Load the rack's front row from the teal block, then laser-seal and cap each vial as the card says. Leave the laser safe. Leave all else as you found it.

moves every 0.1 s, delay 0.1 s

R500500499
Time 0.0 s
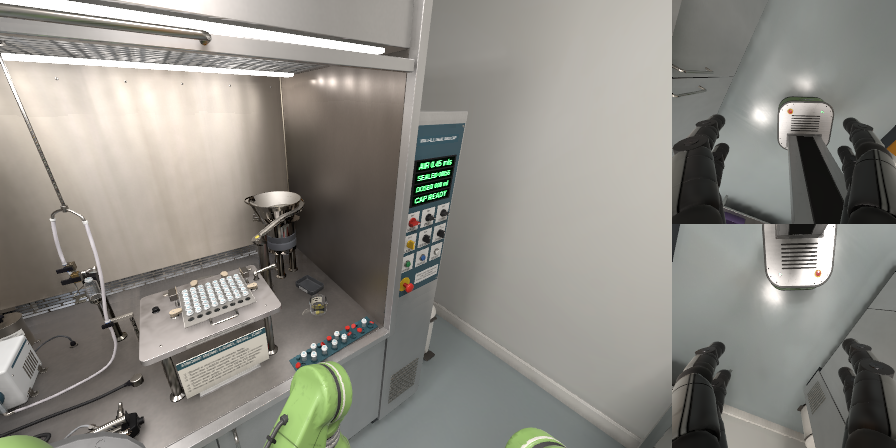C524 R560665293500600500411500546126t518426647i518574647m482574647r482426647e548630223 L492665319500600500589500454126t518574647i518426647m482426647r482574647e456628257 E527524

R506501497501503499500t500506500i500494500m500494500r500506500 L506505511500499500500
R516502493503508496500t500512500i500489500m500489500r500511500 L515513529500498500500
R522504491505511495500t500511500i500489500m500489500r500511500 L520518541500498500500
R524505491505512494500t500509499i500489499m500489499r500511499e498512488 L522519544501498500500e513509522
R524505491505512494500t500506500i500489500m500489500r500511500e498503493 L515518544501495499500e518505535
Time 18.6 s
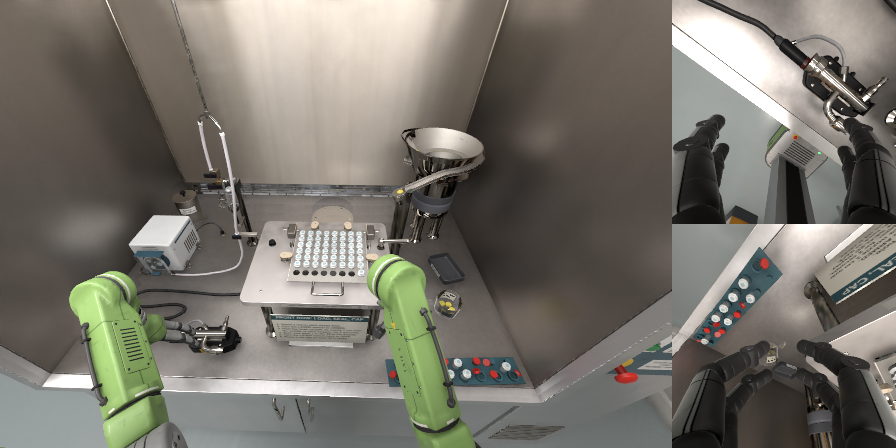C541 R543655337527590533424499564029t518478646i518522646m482522646r482478646e545636251 L390675325501600500582499557126t518574647i518426647m482426647r482574647e434628263 E500541

R524543476499498499500
R521546479500498499500
R519547482500498500500
R517546484500498500500
R513544488
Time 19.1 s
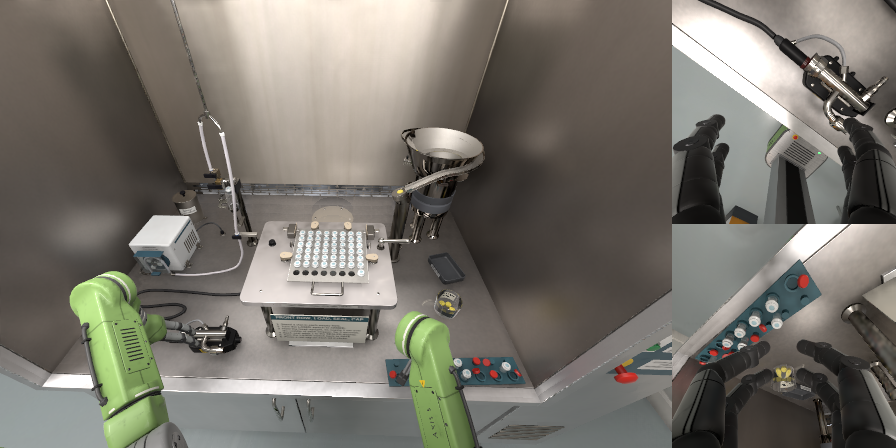C541 R554681326526591534421500561029t518478646i518522646m482522646r482478646e548645232 L390675325500600500582500557126t518574647i518426647m482426647r482574647e433628263 E500541

R507540493500499500500
R503524496
R501509498
hold
hold
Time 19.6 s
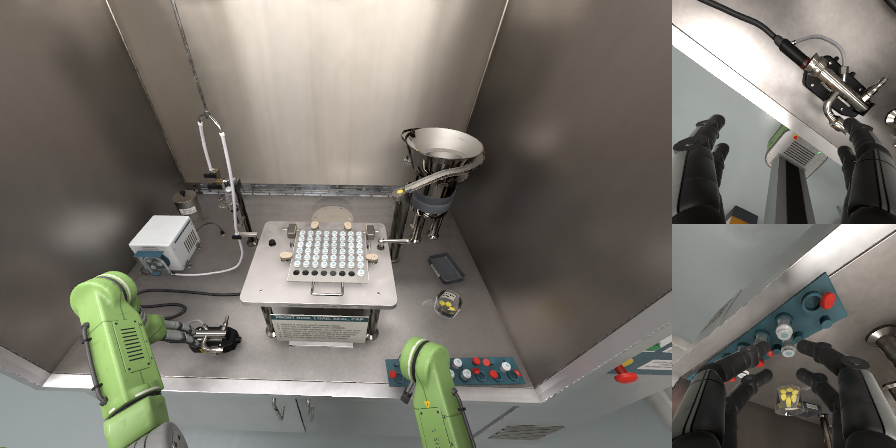C541 R556692324526591534420500561029t518478646i518522646m482522646r482478646e549647228 L390675325500600500582500557126t518574647i518426647m482426647r482574647e433628263 E500541

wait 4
R500500500
hold
hold
hold
R501508498
R501515498
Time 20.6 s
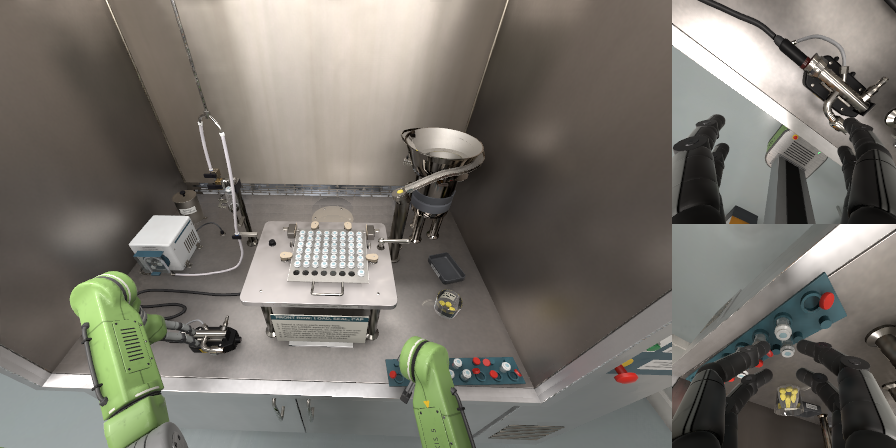C541 R556693325526591534420500561029t518478646i518522646m482522646r482478646e549647227 L390675325500600500582500557126t518574647i518426647m482426647r482574647e433628263 E500541

R500513499
R500507500
hold
hold
hold
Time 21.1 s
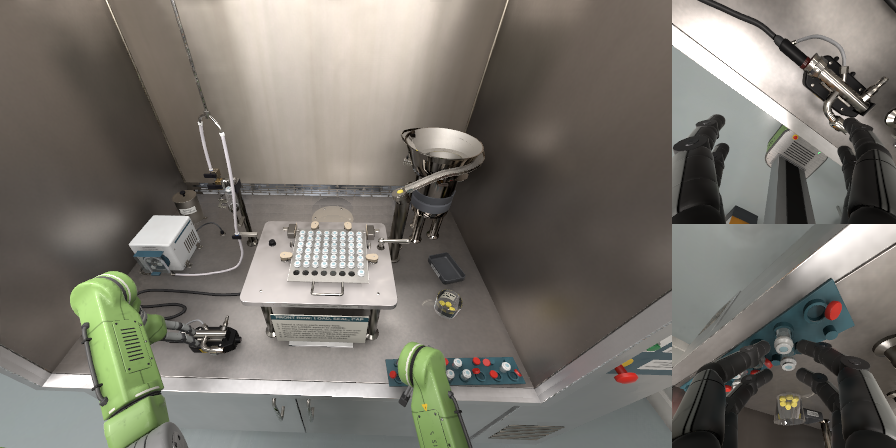C541 R556698325526591534420500561029t518478646i518522646m482522646r482478646e549648227 L390675325500600500582500557126t518574647i518426647m482426647r482574647e433628263 E500541

Rt500505500i500495500m500496500r500504500
Rt500511500i500490500m500490500r500510500
Rt500502500i500497500m500497500r500503500
Rt500503499i500495499m500495499r500505499
Rt500504498i500494498m500495498r500505498
Rt500505499
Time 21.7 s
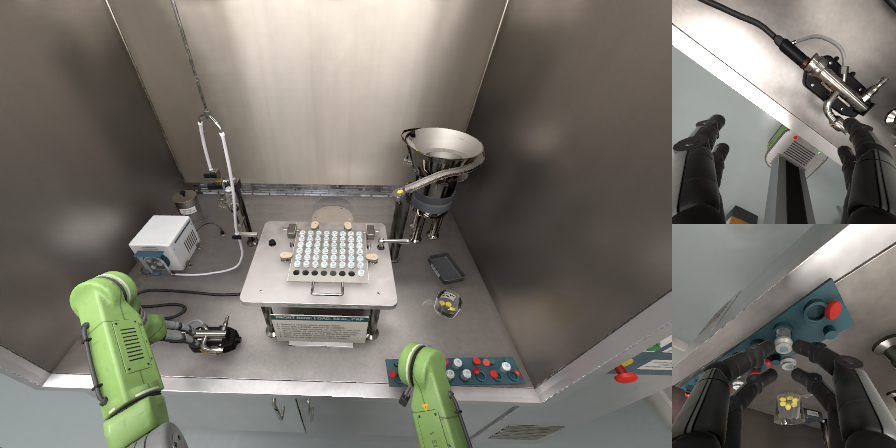C541 R556698325526591534420500561018t518483646i518516646m482515646r482485646e549648227 L390675325500600500582500557126t518574647i518426647m482426647r482574647e433628263 E500541

Rm500496499r500504499
hold
R500497499
R500492499
R500480499
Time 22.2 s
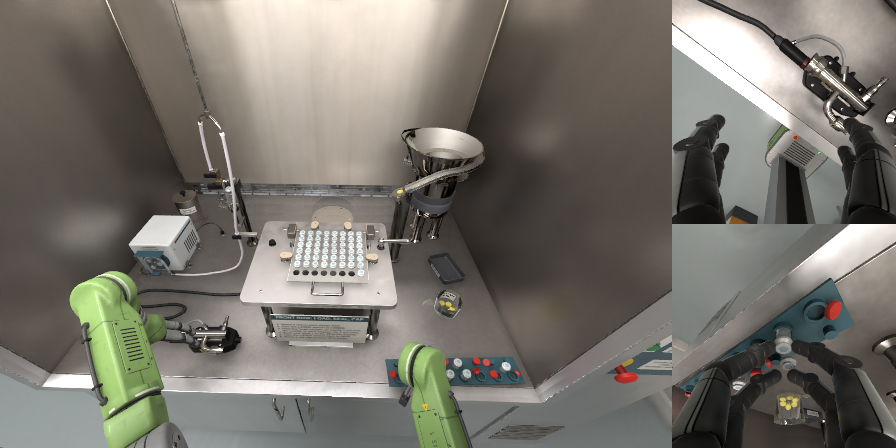C541 R555697324526591534420500561016t518484646i518516646m482511644r482489644e549647227 L390675325500600500582500557126t518574647i518426647m482426647r482574647e433628263 E500541

R498463500
R493454503
R487453508500501500500
R482455511500502500500
R480455512499502500500
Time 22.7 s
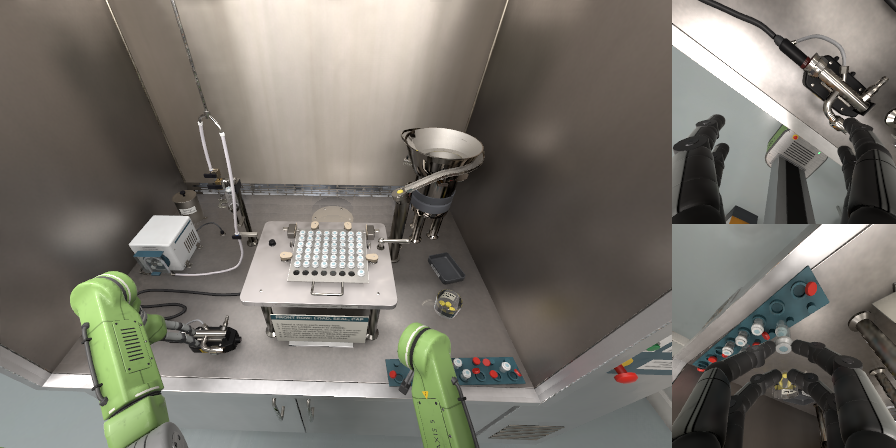C541 R551676327526590534421499561016t518484646i518516646m482511644r482489644e548644236 L390675325500600500582500557126t518574647i518426647m482426647r482574647e433628264 E500541

R480456512499502500500
R479456513500503500500
R478456514
R478458516500502500500
R477461521500502500500
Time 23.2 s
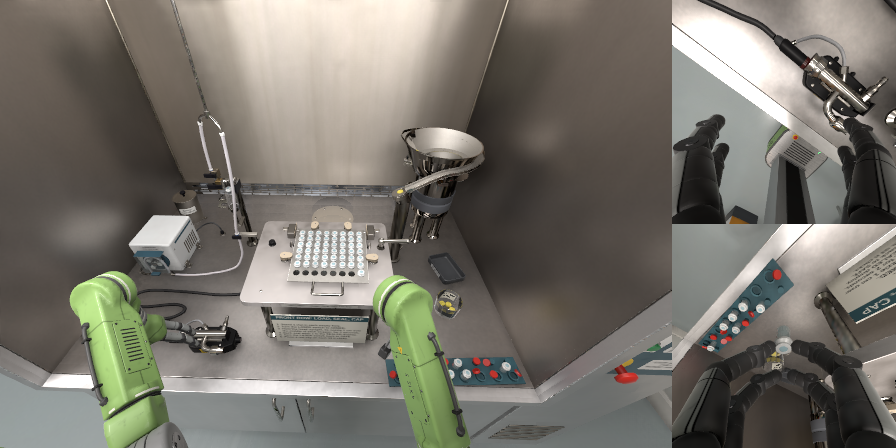C541 R539652335527590533423500564016t518484646i518516646m482511644r482489644e543633253 L390675325500600500582500557126t518574647i518426647m482426647r482574647e434628263 E500541

R475465525500502500500
R474470529500503500500
R474476533
R473482536501502501500
R474487539501502501500
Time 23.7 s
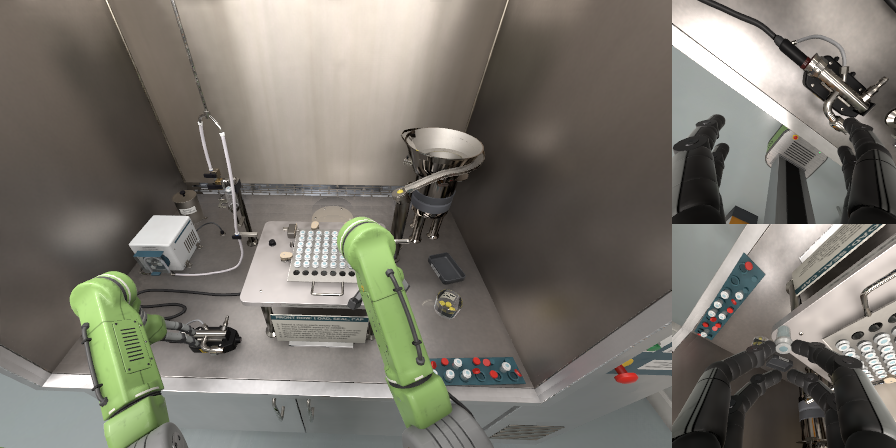C541 R527637349529590531426501568016t518484646i518516646m482511644r482489644e535621270 L390675325500600500582500557126t518574647i518426647m482426647r482574647e434628263 E500541

R474492540501502501500
R476499540
R481509533501501501500
R488521521
R496523509
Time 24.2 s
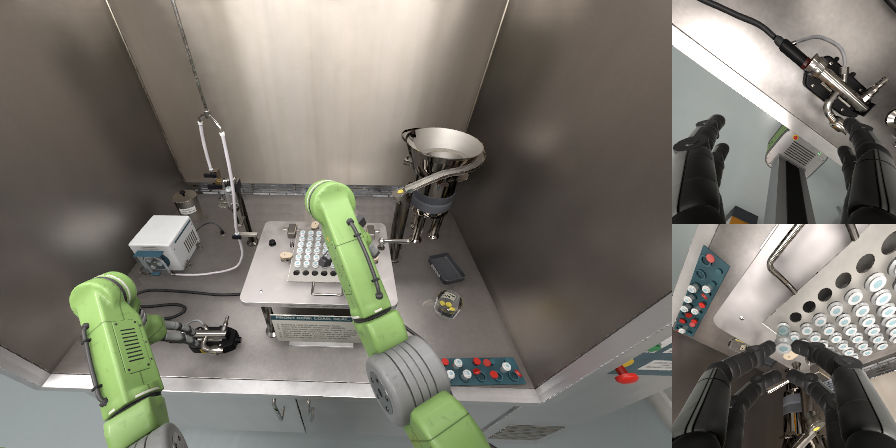C541 R513636371531591529430501571016t518484647i518516646m482511644r482490644e523615291 L390675324500600500582500557126t518574647i518426647m482426647r482574647e434628262 E500541

R500515502
R502507499
R502503498501500500500
hold
hold
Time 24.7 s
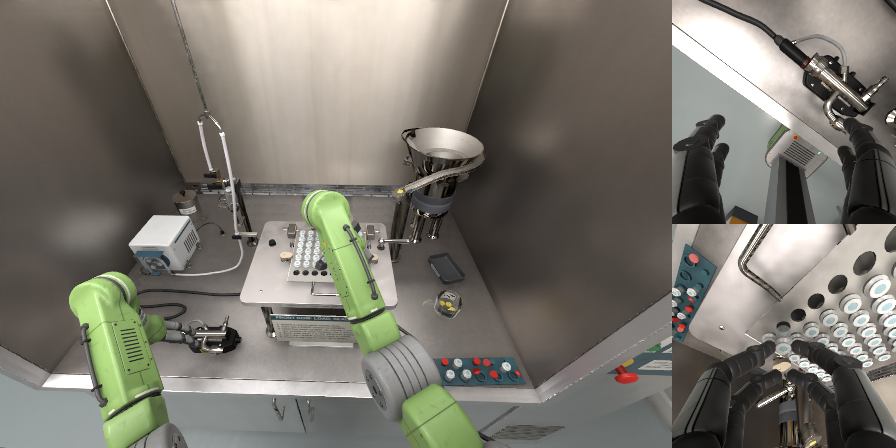C541 R512642373530591530430500571016t518484647i518516646m482511644r482489644e523619291 L390675324500600500582500557126t518574647i518426647m482426647r482574647e434628263 E500541

hold
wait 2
R501499499
hold
hold
R502500499
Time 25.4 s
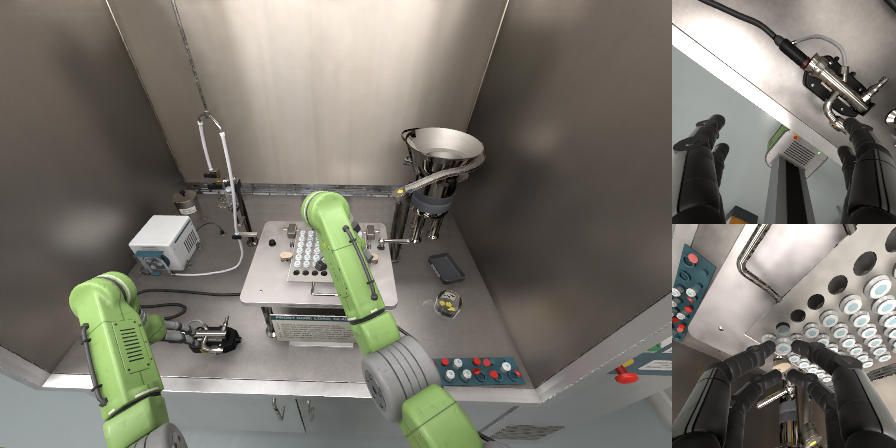C541 R512642373530591530429500571016t518484647i518516646m482511644r482489644e523619291 L390675324500600500582500557126t518574647i518426647m482426647r482574647e434628263 E500541

R502501499
R502502499
R502502498
R501503498
R501504499
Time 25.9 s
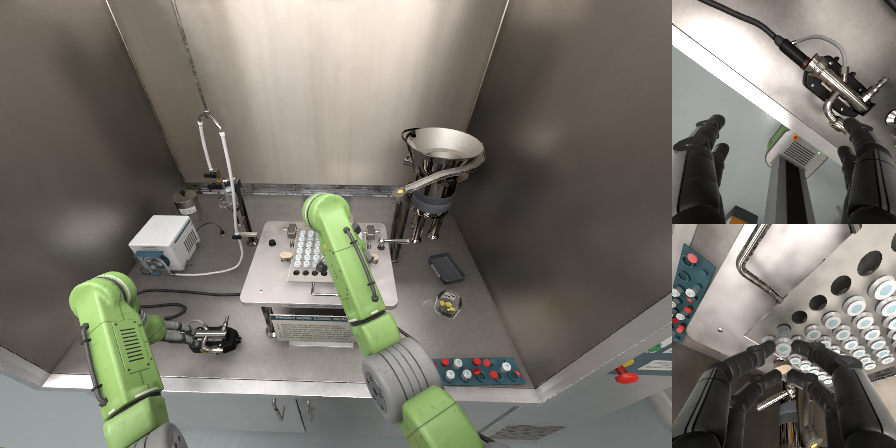C541 R512643372530591530429500571016t518484647i518516646m482511644r482489644e524620291 L390675324500600500582500557126t518574647i518426647m482426647r482574647e434628263 E500541

R501503499
hold
hold
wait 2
R501505499
R501509499
